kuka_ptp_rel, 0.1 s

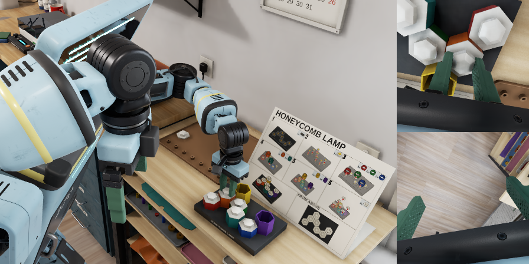R joints 11 140 53 98 -35 105 -134, 349 -254 500, 0 0 -100, 0 100 0, 110. L joints 109 48 -93 104 85 -84 109, 494 243 82, 0 -1 -100, -79 61 -1, 27. Torso joints 432. Base. Camera 509 -712 927, -10 83 -55, 99 15 4

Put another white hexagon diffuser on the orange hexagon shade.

L: PTP_REL {A1 0.01, A2 -0.04, A3 -0.04, A4 0.02, A5 -0.08, A6 -0.04, A7 0.07}
L: GRIP(42.0)
